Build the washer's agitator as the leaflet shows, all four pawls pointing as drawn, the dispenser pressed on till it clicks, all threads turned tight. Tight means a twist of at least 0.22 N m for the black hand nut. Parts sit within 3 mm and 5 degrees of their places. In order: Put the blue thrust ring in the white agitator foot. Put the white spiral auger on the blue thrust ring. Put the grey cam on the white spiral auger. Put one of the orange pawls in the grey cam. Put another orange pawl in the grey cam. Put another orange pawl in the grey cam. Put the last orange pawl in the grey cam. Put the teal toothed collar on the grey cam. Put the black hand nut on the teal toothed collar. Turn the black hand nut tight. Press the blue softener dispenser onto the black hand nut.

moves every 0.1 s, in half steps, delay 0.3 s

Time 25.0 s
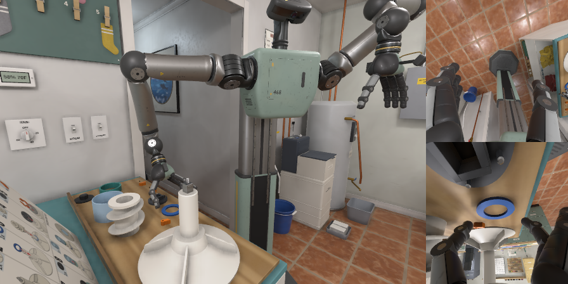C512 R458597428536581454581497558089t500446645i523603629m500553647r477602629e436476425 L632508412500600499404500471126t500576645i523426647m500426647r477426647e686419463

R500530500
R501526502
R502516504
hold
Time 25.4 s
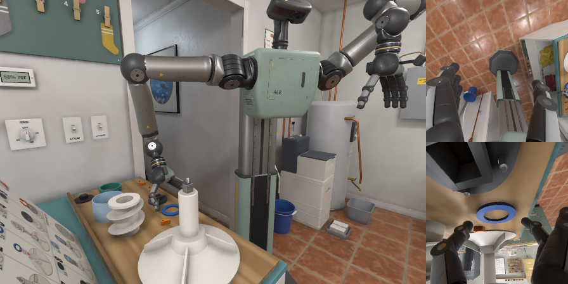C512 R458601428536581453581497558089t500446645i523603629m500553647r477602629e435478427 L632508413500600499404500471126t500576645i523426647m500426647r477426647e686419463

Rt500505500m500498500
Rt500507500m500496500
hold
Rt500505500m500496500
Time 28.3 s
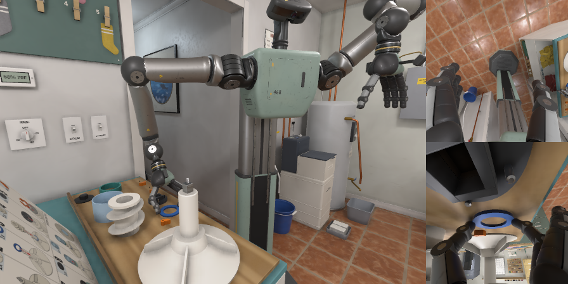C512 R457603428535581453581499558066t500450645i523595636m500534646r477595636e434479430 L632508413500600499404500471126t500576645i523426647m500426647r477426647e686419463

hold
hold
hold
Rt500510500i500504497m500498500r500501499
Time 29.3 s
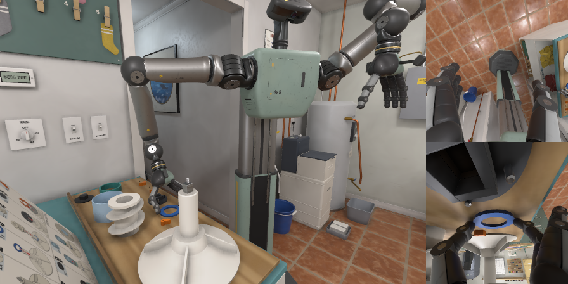C512 R458603428535581453581499558073t500450645i523597634m500540647r477596635e434479430 L632508413500600499404500471126t500576645i523426647m500426647r477426647e686419463

Rt500496500m500501500r500502498
Rt500495500i500506494
Ri500503497
Rr500502498
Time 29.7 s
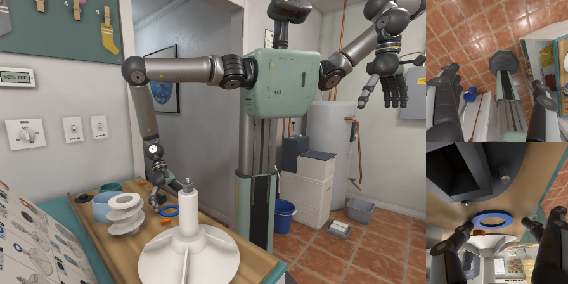C512 R458603428535581453581499558088t500447645i523597634m500553646r477598633e434479430 L632508413500600499404499471126t500576645i523426647m500426647r477426647e686419463

Ri500502498
Rt500495500r500503497
hold
Rr500505496
hold
R498496501
R498484501r500504496
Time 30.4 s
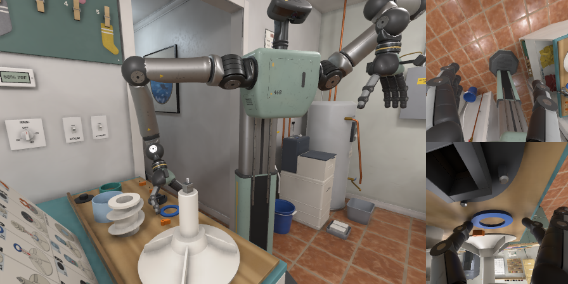C512 R458603428535581453581499558089t500446645i523600632m500553646r477595636e434479430 L632508413500600499404499471126t500576645i523426647m500426647r477426647e686419463

R500472500t500499500r500504496
R502468504t500502500
R503472503t500503500
hold
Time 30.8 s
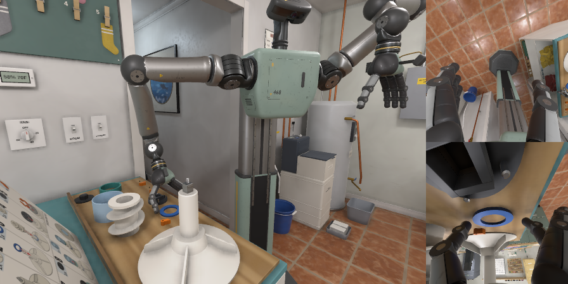C512 R458601428536581453581498558093t500442645i523600632m500553646r477599632e434479429 L631508412500600499404500471126t500576645i523426647m500426647r477426647e686419463

R502496504
hold
hold
hold
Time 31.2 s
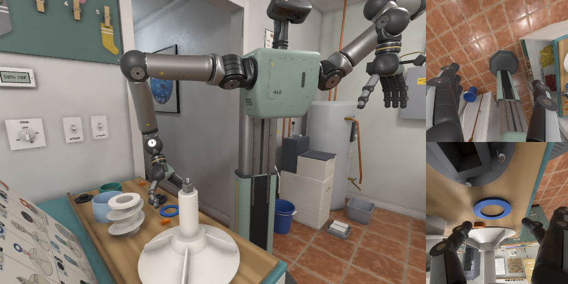C512 R458597428536581454581497558091t500444645i523600632m500553646r477599633e436476425 L632508413500600499404500471126t500576645i523426647m500426647r477426647e686419463

hold
R504498500
hold
hold
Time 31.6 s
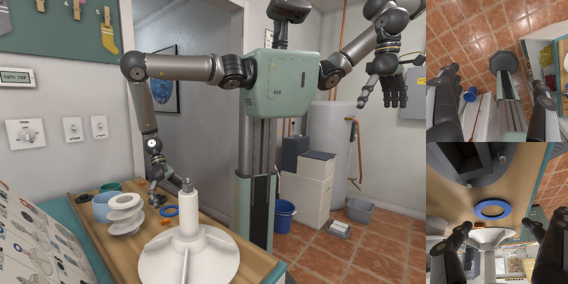C512 R458597428536581454581497558091t500445645i523600632m500553646r477599633e436476425 L632508413500600499404500471126t500576645i523426647m500426647r477426647e686419463

hold
R501486502
R501476502
R503492501
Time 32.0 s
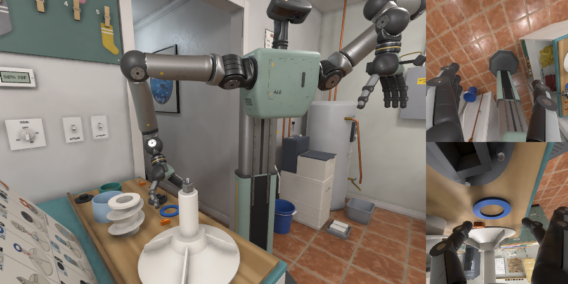C512 R458597428536581454581497558091t500445645i523600632m500553646r477599633e436476425 L632508413500600499404500471126t500576645i523426647m500426647r477426647e686419463

R503514503
R501516502
hold
hold
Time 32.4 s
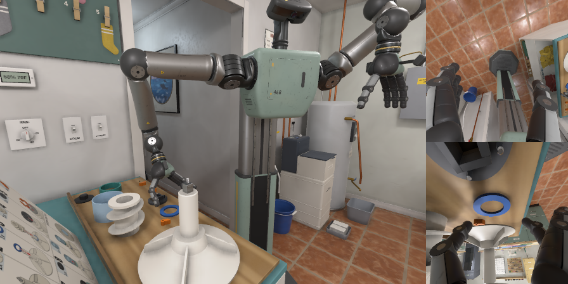C512 R458596428536581454581497558091t500445645i523600632m500553646r477599633e437475423 L632508412500600499404500471126t500576645i523426647m500426647r477426647e686419463

hold
hold
R494512500
R488526498
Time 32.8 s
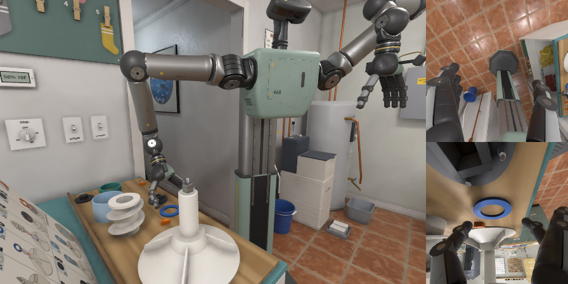C512 R458597428536581454581497558091t500445645i523600632m500553646r477599633e436476425 L632508413500600499404500471126t500576645i523426647m500426647r477426647e686419463

R491530499
R496526500
R498516501
R501506502
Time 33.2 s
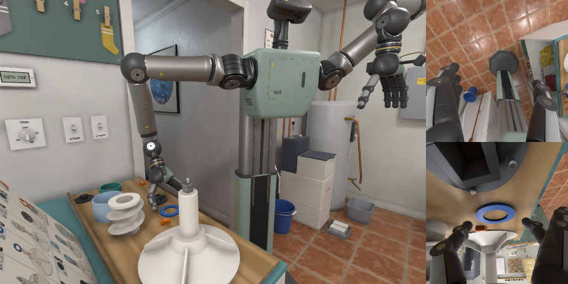C512 R457601427536581454581497558091t500445645i523600632m500553646r477599633e435477427 L632508412500600499404500471126t500576645i523426647m500426647r477426647e686419463

Rt500502500m500496500
Rt500504500m500494500
Rm500494500
Rt500505500m500494500
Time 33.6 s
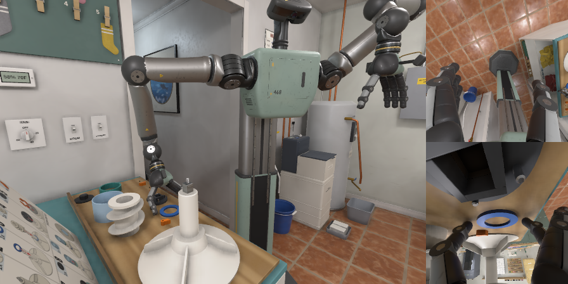C512 R456603427535581453581499558091t500445645i523600632m500553646r477599633e434479430 L632508413500600499404499471126t500576645i523426647m500426647r477426647e686419463

Rm500494500
Rt500505501m500494501
Rt500506501m500494501
Rm500500501
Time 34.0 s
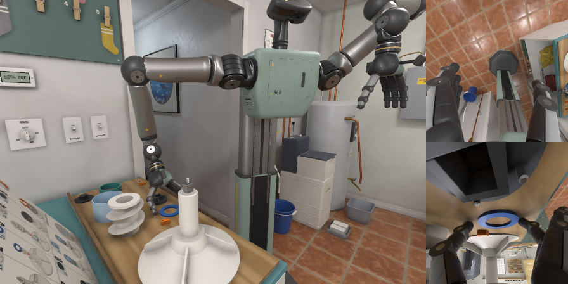C512 R456604427535581452581499558081t500447644i523600632m500546646r477599633e434479430 L632508413500600499404500471126t500576645i523426647m500426647r477426647e686419463

Rt500507501m500501500
Rt500508500
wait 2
Rt500508501
hold
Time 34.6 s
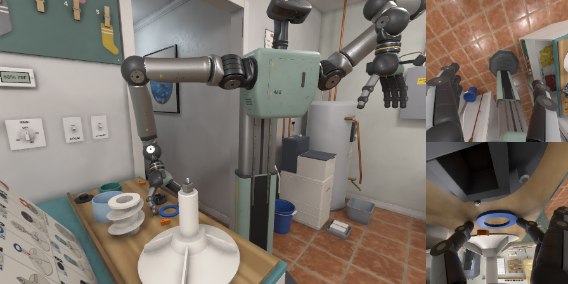C512 R456604426535581453581499558078t500448645i523600632m500544647r477599633e434479430 L632508413500600499404500471126t500576645i523426647m500426647r477426647e686419463

hold
Rt500508500
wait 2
Rt500506501m500496500r500504497
Rt500509500i500501499m500491499r500502499
Ri500499501r500499501
Rt500511500i500498502m500492499r500497503
Rt500512500m500494500r500497503
Rt500513500i500499501m500495500
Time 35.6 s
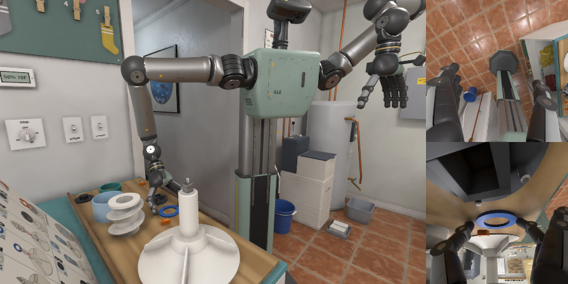C512 R456604426535581453581499558075t500448645i523599632m500541647r477601631e434479430 L632508413500600499404500471126t500576645i523426647m500426647r477426647e686419463

Ri500499501m500495500
Rr500499500
Ri500499501
Rt500513500
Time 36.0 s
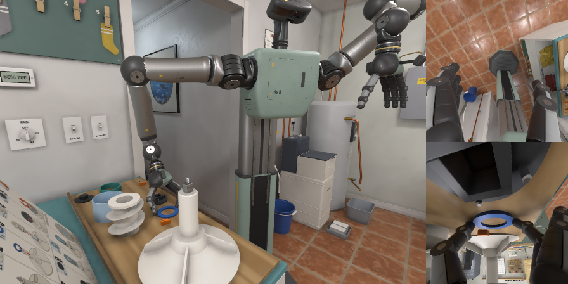C512 R456604426535581452581499558068t500450644i523597634m500535646r477597634e434479430 L632508413500600499404500471126t500576645i523426647m500426647r477426647e686419463

hold
Rt500506500m500498500r500503498
Rt500499500m500499500r500502499
Rm500501500
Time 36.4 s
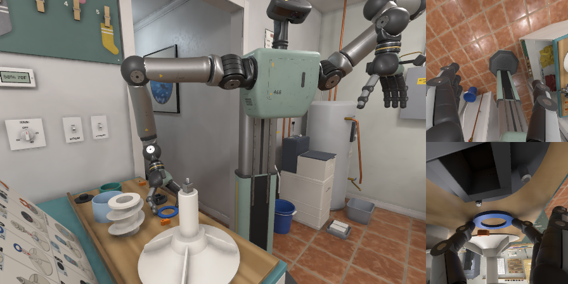C512 R456604426535581453581499558067t500450644i523596635m500535646r477592638e434479430 L632508413500600499404500471126t500576645i523426647m500426647r477426647e686419463

Rt500499500
Rm500502500
Rt500499500m500502500
Rt500496500i500501499m500506500
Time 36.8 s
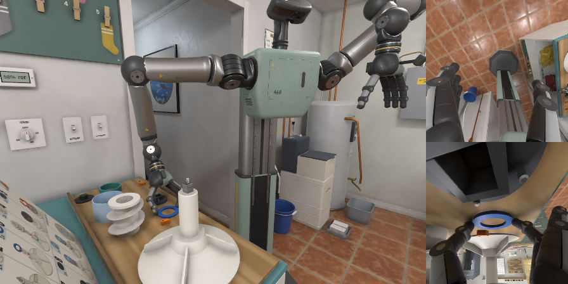C512 R456604427535581453581499558069t500448644i523596635m500535646r477593637e434479430 L632508413500600499404500471126t500576645i523426647m500426647r477426647e686419463

Rt500492500i500504497m500512500r500505496
Rt500489500i500505496m500515500r500507494
Rt500488500i500504497m500512500r500507494
Rt500488500i500504496r500505495
Ri500503497r500503497
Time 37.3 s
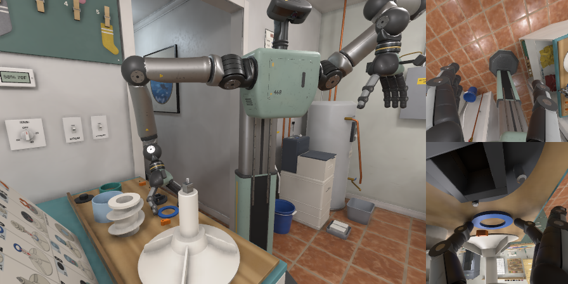C512 R456604427535581453581498558077t500447644i523596635m500541646r477594636e434479430 L632508413500600499404500471126t500576645i523426647m500426647r477426647e686419463

Rt500491499i500504496r500502498
Ri500504496
Rr500501499
hold
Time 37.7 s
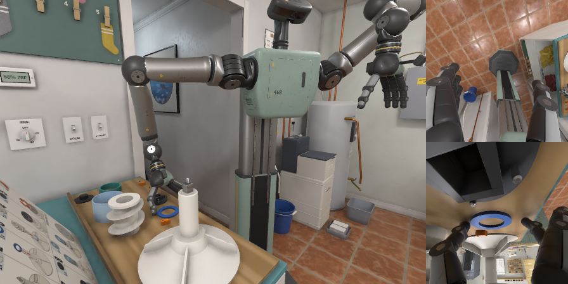C512 R457603427535581453581498558095t500440645i523599633m500553646r477601630e434479430 L632508413500600499404499471126t500576645i523426647m500426647r477426647e686419463

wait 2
Ri500504496
hold
R497496499
R497484499
R500472500t500502500i500504496
R503466503t500507500
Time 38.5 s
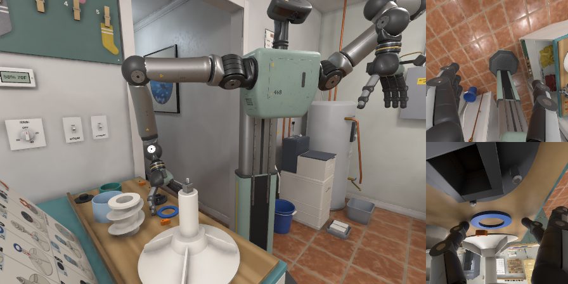C512 R456603427535581453581499558098t500437645i523598633m500553646r477602629e434479430 L632508413500600499404499471126t500576645i523426647m500426647r477426647e686419463

R504472505t500508501i500506494
Rt500507500
Rt500505500
Rt500504500i500504496
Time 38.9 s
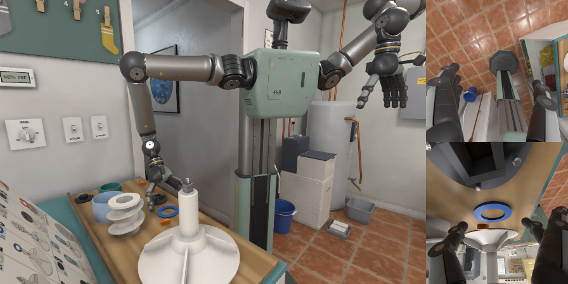C512 R456598427536581454581497558097t500438644i523598633m500553646r477602629e436477425 L631508412500600499404500471126t500576645i523426647m500426647r477426647e686419463

Rt500503500
hold
R503496501
R503484501
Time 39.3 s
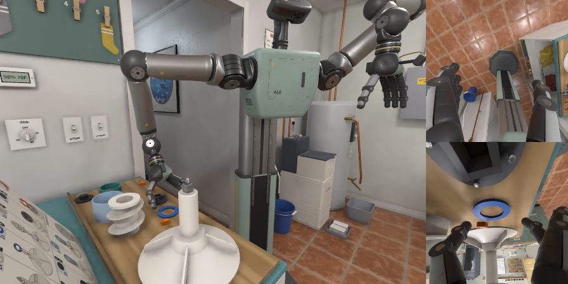C512 R456597427536581454581497558092t500443645i523599632m500553646r477602629e436476425 L632508413500600499404500471126t500576645i523426647m500426647r477426647e686419463

R502478499i500504496
R503494501
R503516501
R501516502
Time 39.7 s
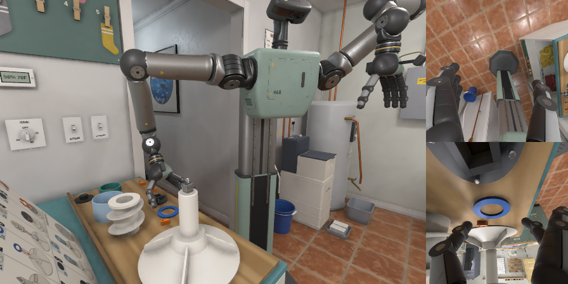C512 R456595427536581454581497558090t500445645i523598633m500553646r477602629e437475424 L632508413500600499404500471126t500576645i523426647m500426647r477426647e686419463

Ri500504496
hold
hold
hold
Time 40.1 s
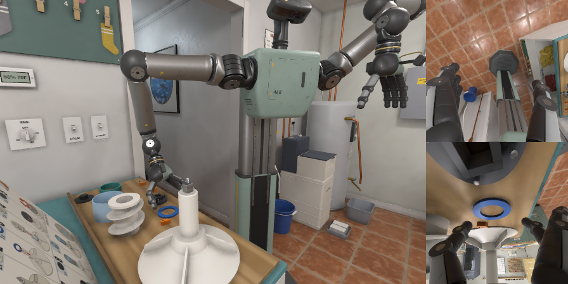C512 R456597426536581453581497558090t500445645i523598633m500553646r477602629e436476424 L632508413500600499404500471126t500576645i523426647m500426647r477426647e686419463

R495512498i500504496
R489524494
R490528496
R496526500
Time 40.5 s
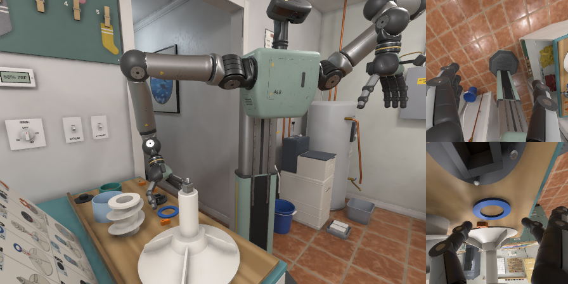C512 R456598426536581454581497558090t500445645i523598633m500553646r477602629e436476424 L632508412500600499404500471126t500576645i523426647m500426647r477426647e686419463

R501516502i500504496
hold
Rt500504500i500505496m500496500
Rt500506500m500494500
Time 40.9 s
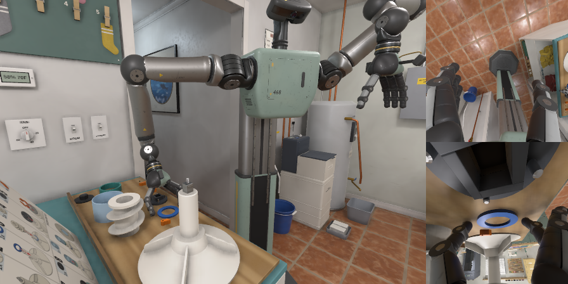C512 R454603425536581453581498558090t500445644i523598633m500553646r477602629e434479429 L631508413500600499404500471126t500576645i523426647m500426647r477426647e686419463

Rt500506501
Rt500506501m500494500
Rm500494500
Rm500494500
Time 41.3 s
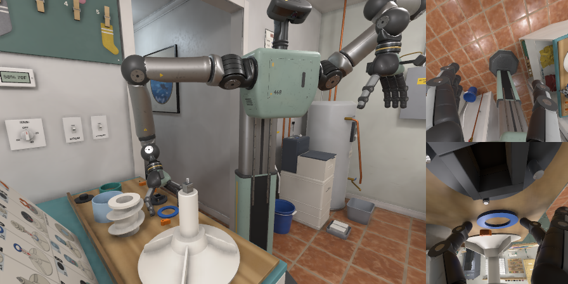C512 R454604425535581453581499558086t500445644i523601631m500549646r477602629e434479429 L632508413500600499404500471126t500576645i523426647m500426647r477426647e686419463

Rt500506500m500495500
Rt500507500m500495500
Rt500508500m500501500
Rm500501500
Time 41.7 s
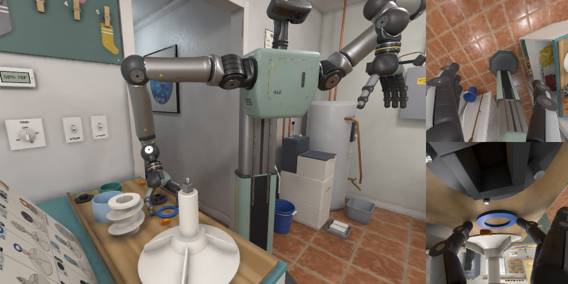C512 R454604425535581453581499558079t500446644i523602630m500543646r477602629e434479429 L632508413500600499404500471126t500576645i523426647m500426647r477426647e686419463

Rt500509501
hold
Rt500509501
R504502505
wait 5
Rt500507501m500495500r500500501
Rt500511500i500498501m500489499r500498502
Rt500514500i500495504m500486499r500494505
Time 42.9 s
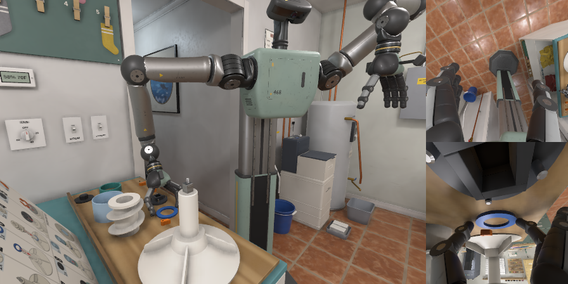C512 R454604425535581453581499558077t500447644i523602630m500542646r477602629e434479429 L632508413500600499404500471126t500576645i523426647m500426647r477426647e686419463

Rt500512500i500495504m500493499r500494505
Rt500513500m500495500r500494505
Rt500513500r500494504
Rr500494504
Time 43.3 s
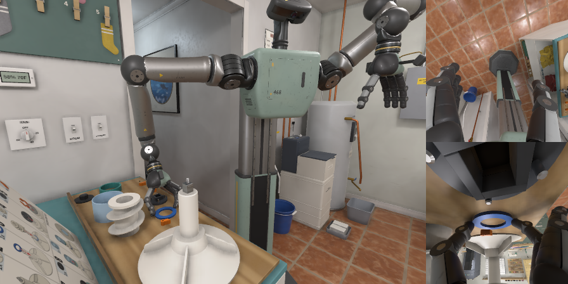C512 R454604425535581453581499558067t500449644i523596635m500533646r477599632e434479429 L632508413500600499404500471126t500576645i523426647m500426647r477426647e686419463

hold
Rm500495499
hold
hold
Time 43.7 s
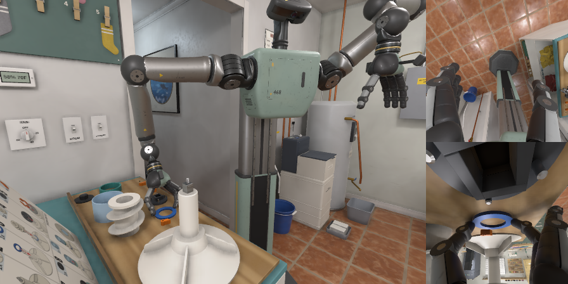C512 R454604425535581453581499558065t500450644i523593637m500533646r477592637e434479429 L632508413500600499404500471126t500576645i523426647m500426647r477426647e686419463

Rt500506500i500502499m500498500
Rt500501500i500501500m500501500
Rt500499500
Rm500501500
Rt500499500m500502500
Rt500499500m500502500
Rt500496500m500506500r500501499
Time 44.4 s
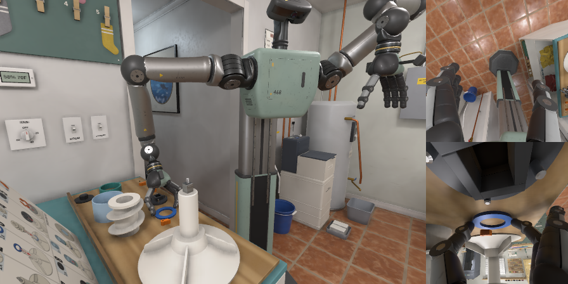C512 R454604425535581453581499558067t500448644i523593637m500533646r477591638e434479429 L632508413500600499404500471126t500576645i523426647m500426647r477426647e686419463

Rt500492501i500506496m500512501r500506496
R501502502t500488501i500508494m500517501r500508494
Rt500488500i500508493r500508494
Rt500488499r500506495
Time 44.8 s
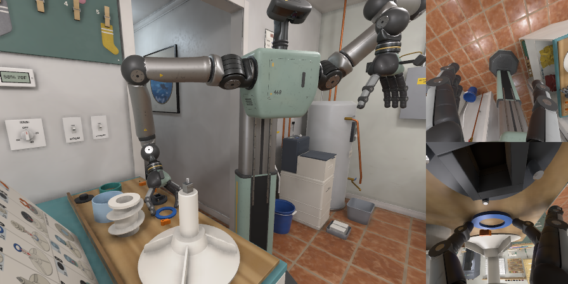C512 R455604425536581453581498558073t500447644i523593638m500537646r477591637e434479429 L632508413500600499404500471126t500576645i523426647m500426647r477426647e686419463

Ri500503497r500504497
Rt500490498i500502498
Rr500501499
hold
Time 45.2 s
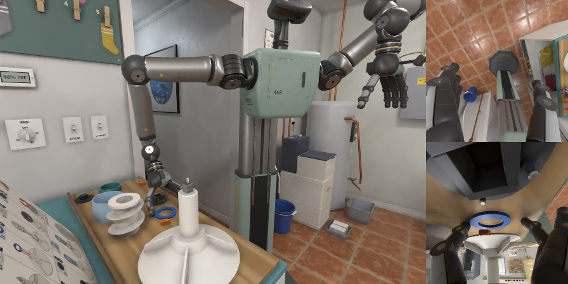C512 R455604426535581453581498558095t500440645i523601631m500552647r477601631e434479429 L632508413500600499404499471126t500576645i523426647m500426647r477426647e686419463

Rt500493499
hold
Rt500495499
hold
